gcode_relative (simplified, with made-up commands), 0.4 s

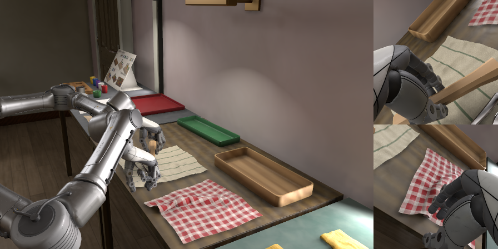R 559 -309 105, -7 0 -100, 100 0 -7, 32, tips 15 27 135, 25 75 135, 6 74 135, -11 44 71. L 726 -8 69, 4 -2 -100, -93 37 -5, 18, tips 16 -32 135, 26 -65 136, 7 -67 135, -11 -46 60. Base. Camera 247 -1166 626, 45 83 -34, 88 -48 1

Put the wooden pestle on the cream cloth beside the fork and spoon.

T1 G91 G1 X8.8 Y28.8 Z-7.6 A0.3 B0.6 C0.0 S31.6
T2 G91 G1 X-5.8 Y-19.6 Z-2.3 A-0.3 B0.0 C15.3 S2.6
